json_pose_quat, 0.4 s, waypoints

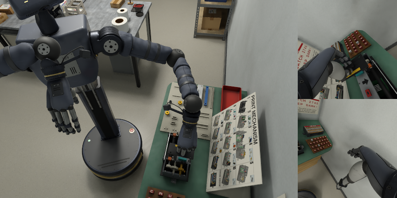R 434 73 476, 0 0 -100, 100 0 0, 96, tips 15 -12 123, 21 106 124, 4 106 125, -13 107 122, -28 104 102. L 516 429 176, 6 -3 -100, -89 46 -6, 8, tips 15 -34 124, 24 -57 125, 7 -57 125, -10 -42 56, -22 -42 51. Base. Camera 861 269 1020, -61 7 -79, 22 97 -8
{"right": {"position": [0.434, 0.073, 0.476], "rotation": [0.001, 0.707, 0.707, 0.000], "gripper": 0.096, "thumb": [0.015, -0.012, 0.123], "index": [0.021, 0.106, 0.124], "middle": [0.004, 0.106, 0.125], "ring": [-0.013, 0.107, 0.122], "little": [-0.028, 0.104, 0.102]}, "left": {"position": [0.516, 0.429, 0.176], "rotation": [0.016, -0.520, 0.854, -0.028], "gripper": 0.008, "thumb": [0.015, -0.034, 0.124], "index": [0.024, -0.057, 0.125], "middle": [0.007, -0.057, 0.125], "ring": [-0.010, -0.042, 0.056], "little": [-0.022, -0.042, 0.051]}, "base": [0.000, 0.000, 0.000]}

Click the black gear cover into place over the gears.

{"right": {"rotation": [0.000, 0.707, 0.707, 0.000]}, "left": {"position": [0.556, 0.390, 0.127], "gripper": 0.000, "thumb": [0.018, -0.061, 0.111], "index": [0.021, -0.043, 0.119], "middle": [0.005, -0.043, 0.118], "ring": [-0.011, -0.042, 0.057], "little": [-0.021, -0.042, 0.051]}}
